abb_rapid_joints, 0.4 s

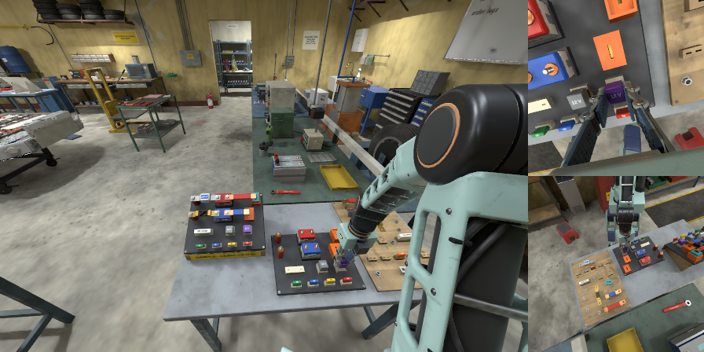R joints -11 26 -8 124 7 31 -28, 423 25 58, 0 0 -100, 43 -90 0, 27. Torso joints 399. Base. Camera 1 168 691, 75 30 -59, 37 -93 0
MoveAbsJ [-10.7,26.0,-8.1,123.9,7.0,30.5,-28.2], vmax, fine, tool0;
g_MoveTo 26.6;
Set_torso [398.8];
Set_base [0.0,0.0,0.0];

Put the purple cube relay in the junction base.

MoveAbsJ [-10.4,26.9,-7.8,124.1,7.2,29.4,-28.5], vmax, fine, tool0;
g_MoveTo 0.8;
